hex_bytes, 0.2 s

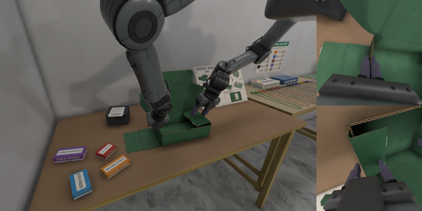R 206 377 717, -31 92 25, -93 -23 -29, 55. L -22 416 660, -15 83 54, 96 0 27, 7. Base. Camera 461, -1 41 91, 100 1 0

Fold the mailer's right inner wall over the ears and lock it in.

8058578889636FF7748D8800800800800800800F40800800800
